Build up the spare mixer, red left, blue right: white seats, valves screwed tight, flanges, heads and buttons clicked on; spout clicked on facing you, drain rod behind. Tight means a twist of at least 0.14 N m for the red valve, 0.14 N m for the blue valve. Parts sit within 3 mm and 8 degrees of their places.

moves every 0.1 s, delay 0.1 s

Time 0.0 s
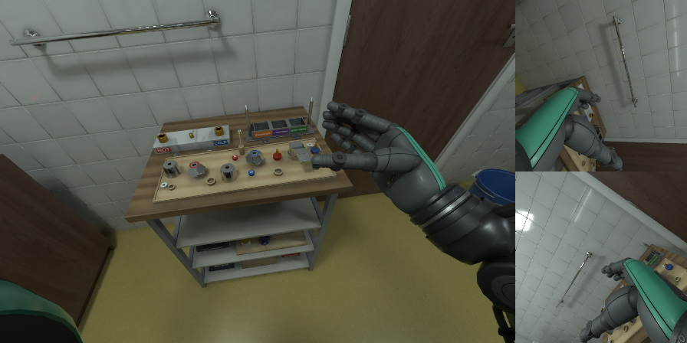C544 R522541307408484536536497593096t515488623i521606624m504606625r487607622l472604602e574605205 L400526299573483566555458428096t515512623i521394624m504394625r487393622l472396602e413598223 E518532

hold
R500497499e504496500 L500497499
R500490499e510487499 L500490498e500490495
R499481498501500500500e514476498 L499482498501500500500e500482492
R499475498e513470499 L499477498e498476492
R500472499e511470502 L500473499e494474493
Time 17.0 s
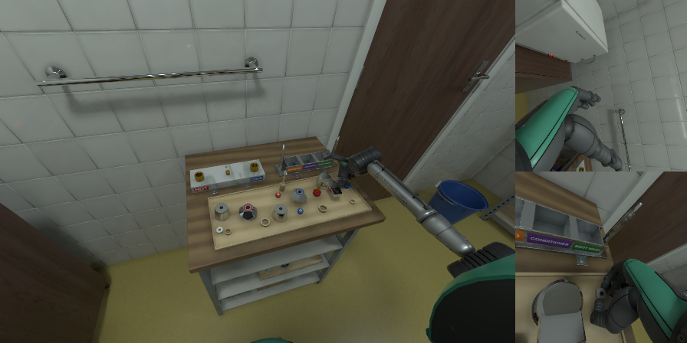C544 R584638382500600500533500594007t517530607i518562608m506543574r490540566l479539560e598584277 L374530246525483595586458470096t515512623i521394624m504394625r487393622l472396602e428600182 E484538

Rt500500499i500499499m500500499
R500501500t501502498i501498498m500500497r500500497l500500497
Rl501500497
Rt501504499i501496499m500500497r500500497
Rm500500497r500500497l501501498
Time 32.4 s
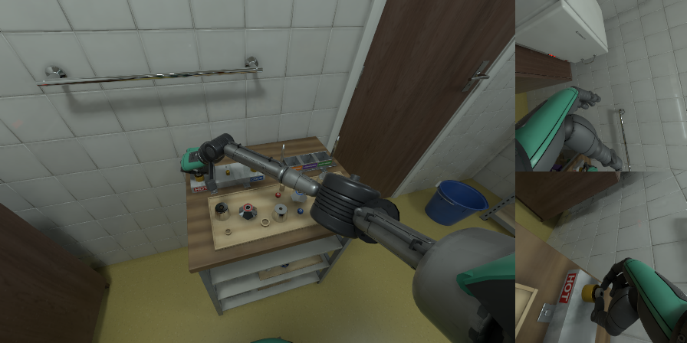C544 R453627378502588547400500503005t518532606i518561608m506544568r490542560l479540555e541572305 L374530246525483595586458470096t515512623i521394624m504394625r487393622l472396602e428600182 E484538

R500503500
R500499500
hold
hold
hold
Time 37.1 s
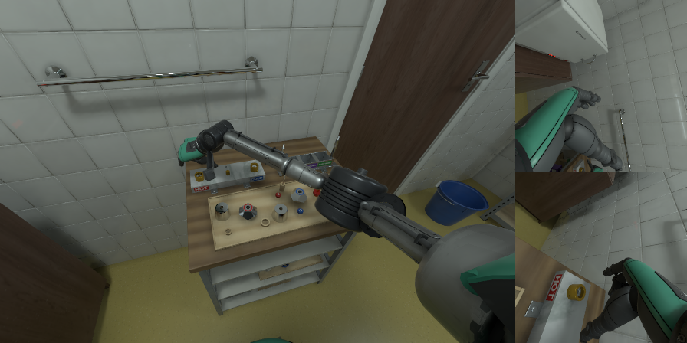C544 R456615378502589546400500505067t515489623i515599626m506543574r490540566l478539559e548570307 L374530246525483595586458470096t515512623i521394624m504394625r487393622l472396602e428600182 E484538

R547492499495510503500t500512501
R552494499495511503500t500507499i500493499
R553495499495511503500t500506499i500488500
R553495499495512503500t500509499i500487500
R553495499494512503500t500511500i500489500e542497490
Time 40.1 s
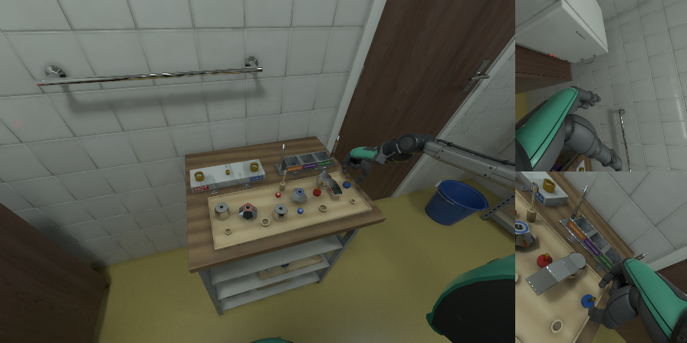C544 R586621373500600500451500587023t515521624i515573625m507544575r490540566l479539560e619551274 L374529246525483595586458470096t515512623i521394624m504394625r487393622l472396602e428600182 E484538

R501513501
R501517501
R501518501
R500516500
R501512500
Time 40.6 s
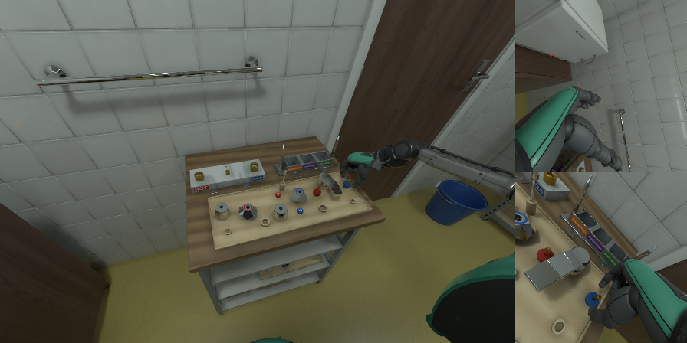C544 R586628373500600500451500587023t515521624i515573625m507544575r490540566l479539560e617555275 L374529246525483595586458470096t515512623i521394624m504394625r487393622l472396602e428600182 E484538

R500508500
R500505500
hold
hold
R500500500
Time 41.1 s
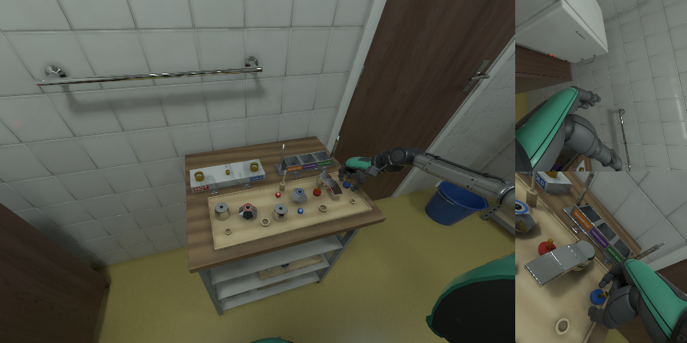C544 R586632373500600500451500587023t515521624i515573625m507544575r490540566l479539560e616557276 L374529246525483595586458470096t515512623i521394624m504394625r487393622l472396602e428600182 E484538

hold
Rt500503500i500497500
Rt500505500i500495500
Rt500505500
Rt500504500i500495500
Rt500504500i500495500
Rt499504500i500495500
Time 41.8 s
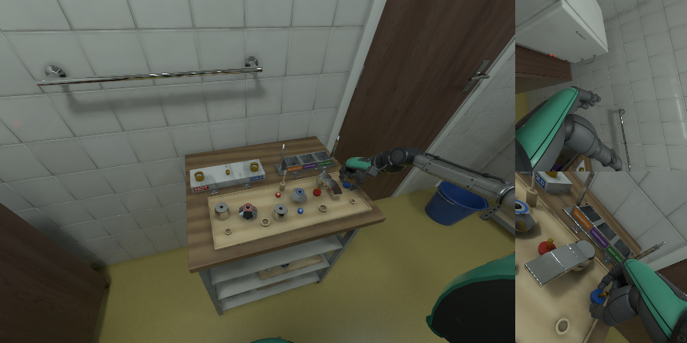C544 R586632373500600500451500587013t515527624i515567625m507543575r490540566l479539560e616557276 L374529246525483595586458470096t515512623i521394624m504394625r487393622l472396602e428600182 E484538

Rt499500500i500499500
Rt500505498i501494498m500500499r500500499l500500499
Rt501511497i502489497m500500497r500500497l500500497
Rt502515496i502487496l501500497
Rm500500497r500500497
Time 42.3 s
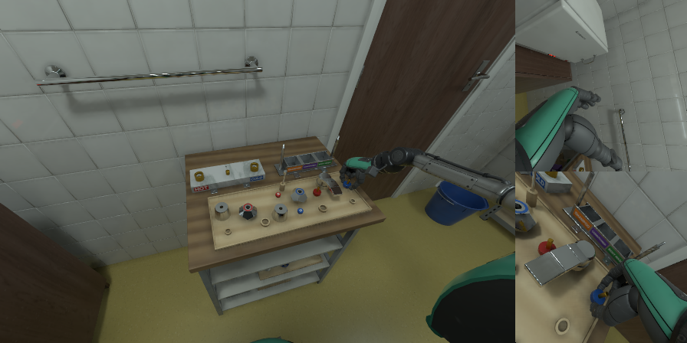C544 R586632373500600500451500587011t515528624i515565625m507544572r490540564l479539557e616557276 L374529246525483595586458470096t515512623i521394624m504394625r487393622l472396602e428600182 E484538

Ri502487496m500500497r500500497l501501498
Rm500500497l501500498
Rm500500497r500500497l500500498
hold
R500497500m500500497r500501497l500500498
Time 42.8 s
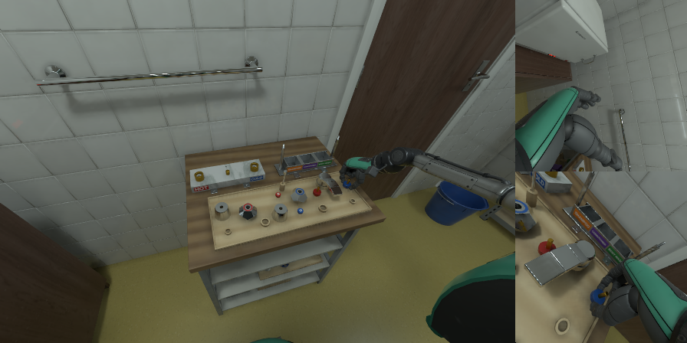C544 R586632373500600500451500587011t515528624i516565625m507544568r490540560l479540554e616557276 L374529246525483595586458470096t515512623i521394624m504394625r487393622l472396602e428600182 E484538

R500483500
R498468500500499500500m500500497r500501498l500501498
R486463502500498500500
R472467505500497500500m500501498r500501498
R458477508500495500500
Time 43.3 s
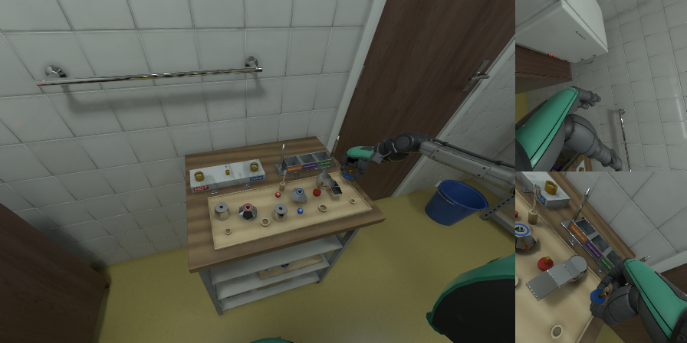C544 R580618374500600500449500586011t515528624i516565625m507544564r490541557l478541552e617553276 L374529246525483595586458470096t515512623i521394624m504394625r487393622l472396602e428600182 E484538

R450487510500494500500m500501499r499501499l500501499
R446493511500494500500
R446493511500494500500
R445493510500494500500
R445493510500494500500
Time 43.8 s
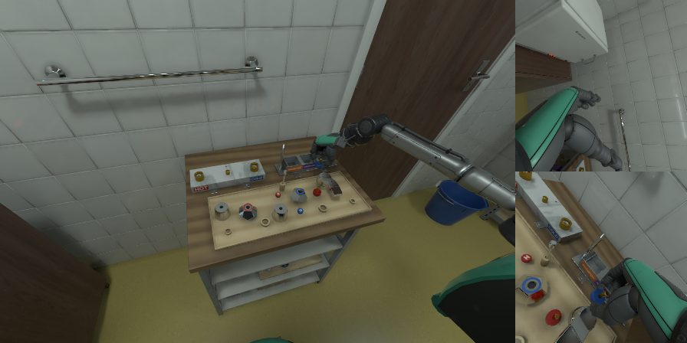C544 R552613380500600500440501580012t515528624i516565625m507545563r490542556l478542551e606563288 L374529246525483595586458470096t515512623i521394624m504394625r487393622l472396602e428600182 E484538

R445493510500494500500e470509524
R446493510501494500500
R446493510501494501500
R446493510500494501500
R446493510500494500500
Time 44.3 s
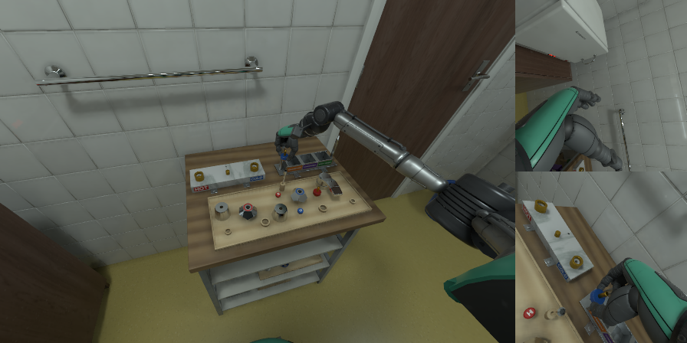C544 R522609386500600499431500572012t515528624i516565625m507545563r490542556l478542551e587567301 L374529246525483595586458470096t515512623i521394624m504394625r487393622l472396602e428600182 E484538

R448496509501494500500
R457508508501495500500
R469521506501497500500
R484527503
R495526501t503514496r500501500
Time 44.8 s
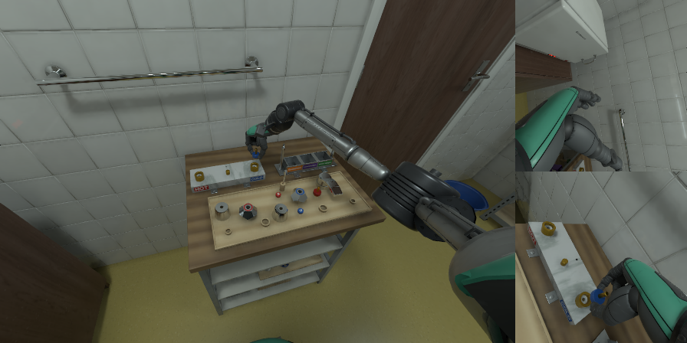C544 R502616390500600500426500567012t515528624i516565625m507545563r490542556l478542551e569569307 L374529246525483595586458470096t515512623i521394624m504394625r487393622l472396602e428600182 E484538

R500516500
hold
hold
R501499500500499500500
hold
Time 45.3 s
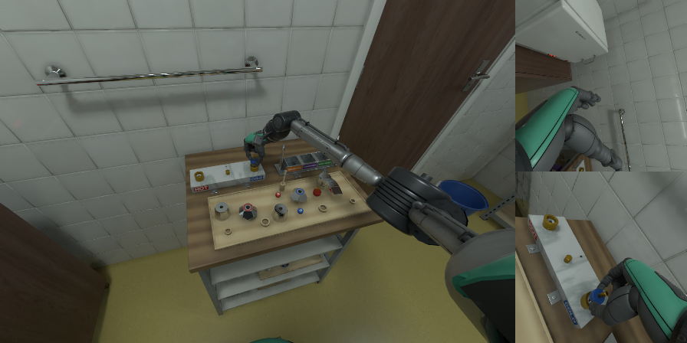C544 R502620390500600500425500566011t517528624i516565625m507545563r490543556l478542551e568570306 L374529246525483595586458470096t515512623i521394624m504394625r487393622l472396602e428600182 E484538

R500499500500500500500
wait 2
R500500500t500513496
R501501500
R502502500
R502502501
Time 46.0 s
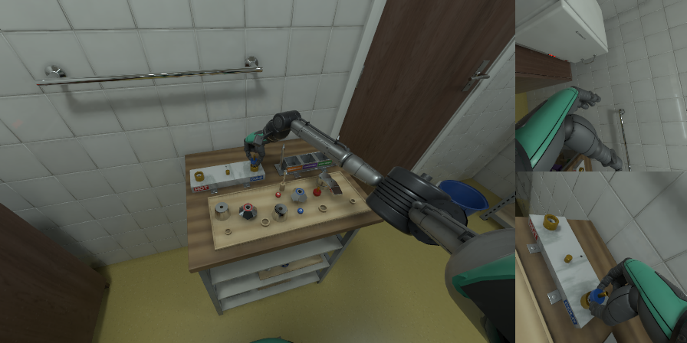C544 R502620390500600500425500566011t517528624i516565625m507545563r490543556l478542551e569570306 L374529246525483595586458470096t515512623i521394624m504394625r487393622l472396602e428600182 E484538

R501502501
R500503500
R500504499
R500505499
R500505500
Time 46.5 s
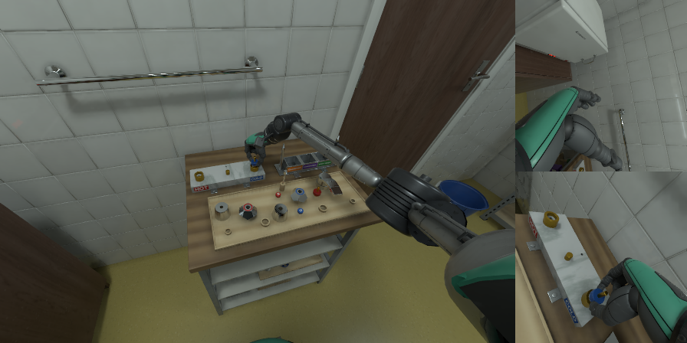C544 R502622390500600500425500566011t517529624i516565625m507545563r490543556l478542551e568571306 L374529246525483595586458470096t515512623i521394624m504394625r487393622l472396602e428600182 E484538

R500499500
hold
R500500500
hold
hold
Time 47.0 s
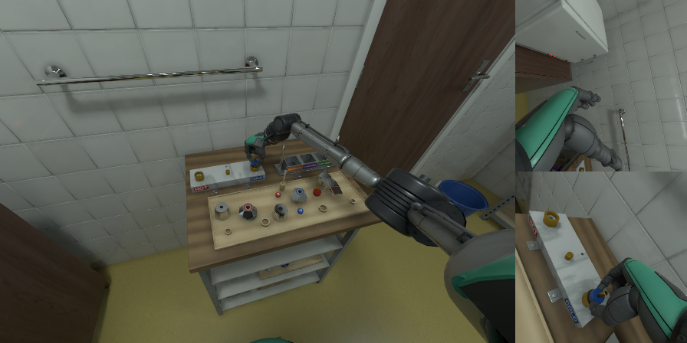C544 R502622390500600500425500566011t517528624i516565625m507545563r490543556l478542551e568571306 L374529246525483595586458470096t515512623i521394624m504394625r487393622l472396602e428600182 E484538

hold
Rt501514496
Rt500503499i500497499m500500502r500500501l500500501
Rt500495500i500505500r500499502l500499502
Rt497496500i503504500m500500503r500499503
Rt491498500i509502500l501499502
Rt486503500i513497500m500500502r500500502
Rt486507500i513494500m500500502l501500502
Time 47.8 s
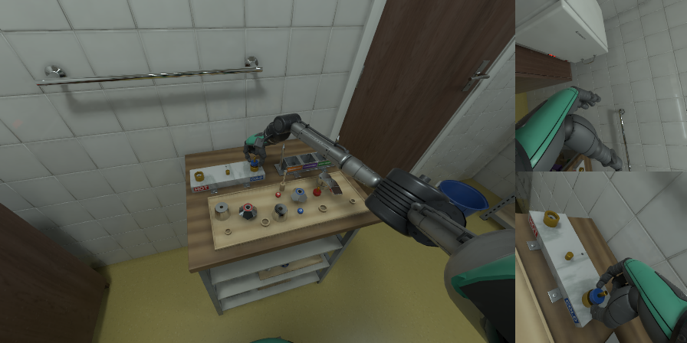C544 R502622390500600500425500566016t508525624i524568625m507545567r490542559l478540554e568571306 L374529246525483595586458470096t515512623i521394624m504394625r487393622l472396602e428600182 E484538

Rt492508500i507492500r500500501
Rt501510500i499490499r500500501
Rt509513499i494487497m500500501r500500501
Rt511513498i493487496
Rt512508499i494490497m500500501
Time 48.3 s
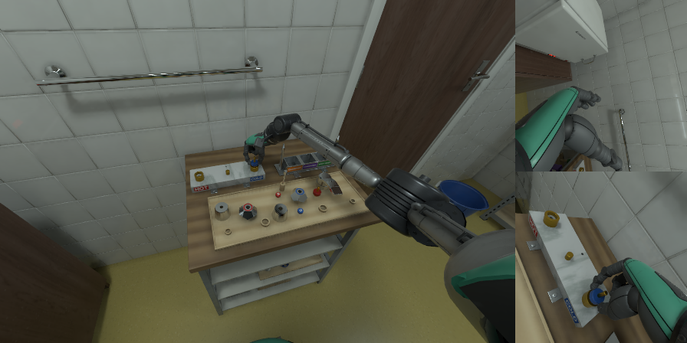C544 R502622390500600500425500566002t502535624i530559625m507545569r490542561l479541555e568571306 L374529246525483595586458470096t515512623i521394624m504394625r487393622l472396602e428600182 E484538

Rt512508498i494490496r500500501l500500501
Rt512508498i493490496
Rt513510497i493490495m500500501
Rt513511496i493489495
Rt513512495i494489495
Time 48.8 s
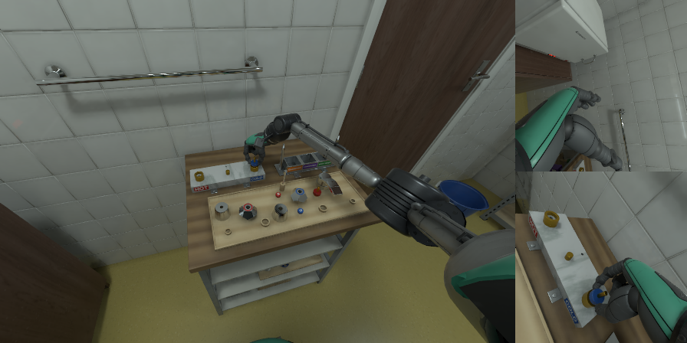C544 R502622390500600500425500566009t508530624i524563625m507545570r490542562l478541556e568571306 L374529246525483595586458470096t515512623i521394624m504394625r487393622l472396602e428600182 E484538

Rt512514495i494487495
Rt511515495
hold
Rt503499500i498502500
Rt502496500i499505500
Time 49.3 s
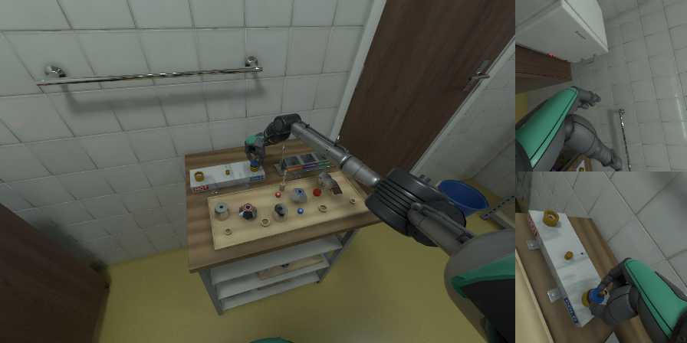C544 R503622390500600500425500566012t517528624i515565625m507545570r490542562l478541556e568571306 L374529246525483595586458470096t515512623i521394624m504394625r487393622l472396602e428600182 E484538

Rt500496500i500504500
Rt494498500i506502500
Rt486501500i512498500
Rt483506500i515494500
Rt488508500i511492500
